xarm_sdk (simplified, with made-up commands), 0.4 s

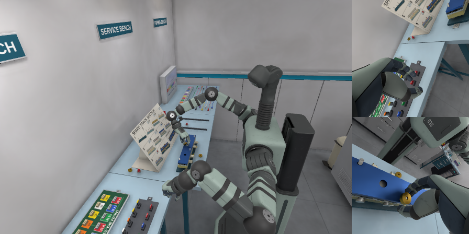R 486 -96 86, 0 0 -100, -86 50 0, 30, tips 13 18 104, 20 60 105, 6 60 105, -8 33 55. L 429 374 151, 0 0 -100, -90 43 0, 24, tips 13 -21 104, 19 -57 105, 5 -57 105, -8 -34 55. Base. Camera 234 893 842, 26 -84 -48, -96 -26 -6
right.set_servo_cartesian([485.6, -96.2, 85.9, 179.9, 0.3, -120.3])
right.set_gripper_position(316)
right.move_thumb(12.7, 17.7, 104.2)
right.move_index(19.6, 60.1, 105.4)
right.move_middle(5.6, 60.4, 104.8)
right.move_ring(-8.2, 33.5, 55.3)
left.set_servo_cartesian([428.7, 374.2, 151.3, 179.9, -0.1, -115.4])
left.set_gripper_position(249)
left.move_thumb(12.6, -21.1, 104.1)
left.move_index(19.4, -57.3, 105.0)
left.move_middle(4.7, -57.3, 105.0)
left.move_ring(-8.1, -34.0, 55.1)
base.move(0.0, 0.0, 0.0)

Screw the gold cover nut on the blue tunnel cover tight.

right.set_servo_cartesian([485.2, -96.1, 85.6, 179.9, -0.1, -99.6])
right.set_gripper_position(192)
right.move_thumb(12.8, 24.4, 105.2)
right.move_index(19.7, 56.2, 105.5)
right.move_middle(5.6, 53.5, 105.8)
right.move_ring(-8.7, 33.6, 54.8)
left.set_servo_cartesian([428.4, 374.2, 151.5, 179.8, -0.1, -115.4])
left.set_gripper_position(252)
left.move_thumb(12.5, -21.1, 104.1)
left.move_middle(4.7, -57.3, 104.4)
left.move_ring(-8.1, -33.9, 54.6)
